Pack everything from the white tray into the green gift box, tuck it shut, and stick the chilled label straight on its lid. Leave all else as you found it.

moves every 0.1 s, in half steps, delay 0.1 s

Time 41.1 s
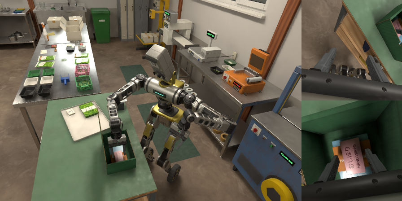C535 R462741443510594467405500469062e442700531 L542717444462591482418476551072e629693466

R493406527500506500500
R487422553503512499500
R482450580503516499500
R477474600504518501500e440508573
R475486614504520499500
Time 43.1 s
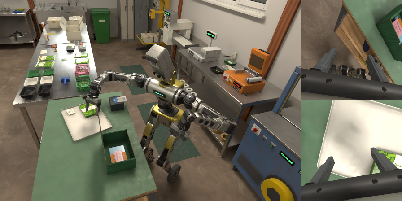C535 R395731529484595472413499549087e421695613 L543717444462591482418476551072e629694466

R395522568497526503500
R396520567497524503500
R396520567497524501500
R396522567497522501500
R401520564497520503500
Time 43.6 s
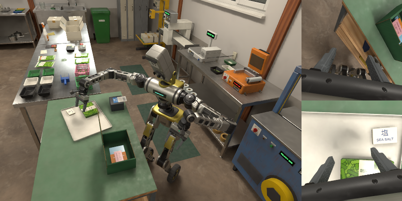C535 R367737547476594474426500567087e423694619 L543717444462591482418476551072e629694466

R409518558497518503500
R430514544497512501500
R455510527499508502500e495498490
R477504511
hold
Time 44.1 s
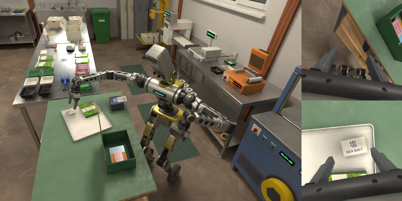C535 R350740557472593475434500575087e422694616 L542717444462591482418476551072e630693466

hold
hold
hold
R494524494
R485548487
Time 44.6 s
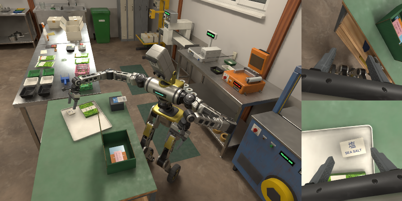C535 R350742557472593475434500575087e422695615 L543717444462591482418476551072e630693466

R484560484
R484554484
R489540490
R492524493
hold
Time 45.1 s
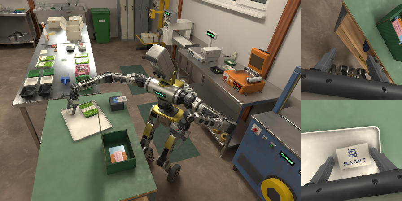C535 R346754554472593475434500575087e420699610 L542717444462591482418476551072e630693466

R501502498500500500485
hold
R500500500
hold
R500498500
R500486500
R503470499
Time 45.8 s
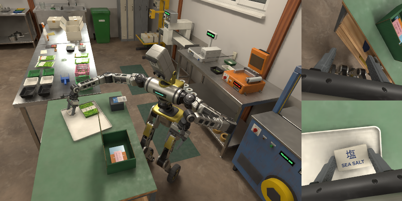C535 R346754554472593475434500575074e420699610 L542717444462591482418476551072e630693466

R520454492500496500500
R542446482500492500500
R571454471503486499500
R595468462503482497500
R607476456503478497500
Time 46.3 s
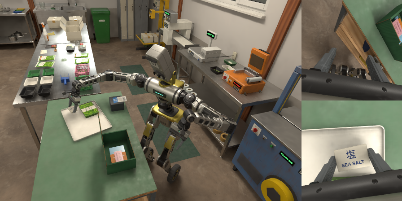C535 R358742549474593474428499569074e422695616 L543717444462591482418476551072e630693466

R614478454503476497500
R617478452503474497500
R618478451503472497500
R616476450501470496500
R618478451501470496500
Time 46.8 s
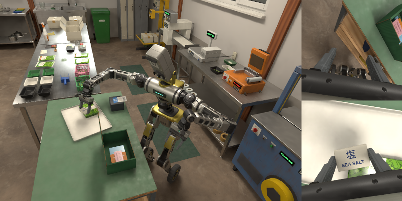C535 R388736537482594472414499551074e423693619 L543717444462591482418476551072e630693466

R618476451501468498500
R616476450501468498500
R616476450501468498500e482504458
R614478449499468497500
R608480441499470497500
